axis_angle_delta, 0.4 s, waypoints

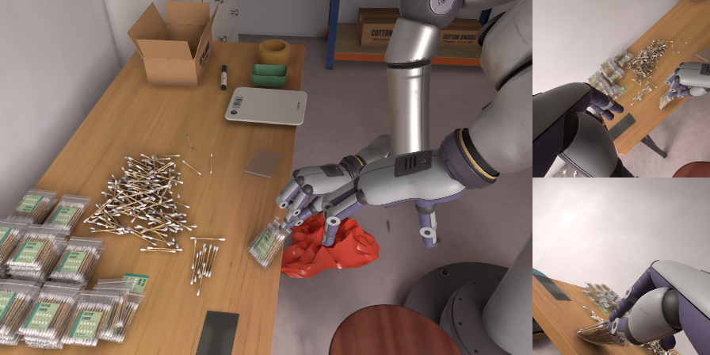R 598 35 75, 62 33 -71, 63 32 71, 0, tips 17 43 138, 23 56 138, 6 37 97, -11 27 72. L 471 201 259, 0 0 -100, -98 20 0, 106, tips 17 12 136, 28 -115 137, 6 -116 138, -18 -116 134. Camera 593 578 695, 6 -73 -68, -100 -6 -1

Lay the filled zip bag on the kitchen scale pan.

right position: 3.1 1.3 6.0; rotation: -0.63 0.74 -0.23 2.3; thumb: 0.2 2.4 -0.9; index: -0.2 -2.0 -1.0; middle: 0.0 -0.2 -0.4; ring: 0.0 0.1 -0.1
left position: 0.0 0.0 0.0
